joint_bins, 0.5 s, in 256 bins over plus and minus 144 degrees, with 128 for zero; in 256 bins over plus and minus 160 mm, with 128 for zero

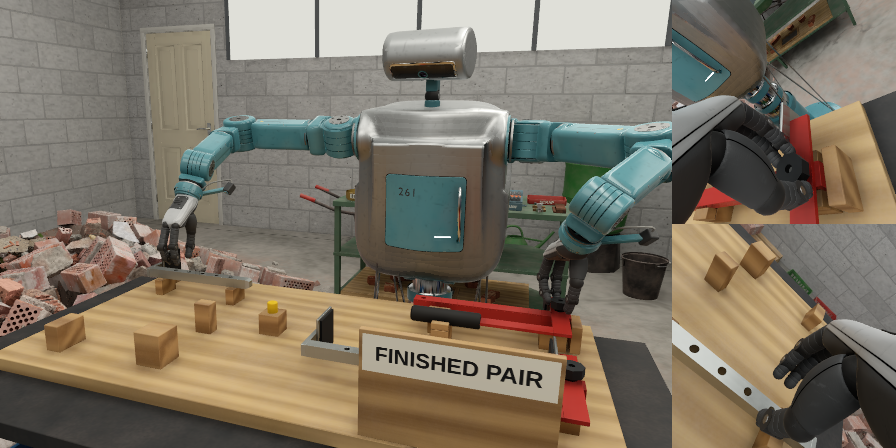R joints 77 95 -80 108 75 -42 20, 460 -493 895, 0 0 -100, 100 0 0, 36, tips 15 22 124, 21 72 125, 4 73 125. L joints 102 48 -107 79 125 -97 -127, 450 304 888, -1 -1 -100, 90 43 -1, 29, tips 18 -24 124, 21 -69 126, 3 -67 125. Torso joints 252. Base. Camera 1411 221 1222, -92 -33 -22, -34 94 0

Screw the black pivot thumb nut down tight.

128 128 128 128 128 128 128 95 128 128 128 128 128 128 128 128 128 129 138 128 135 132 144 151 100 128 132 128 128 123 128 128 124 128 128 128 128 128
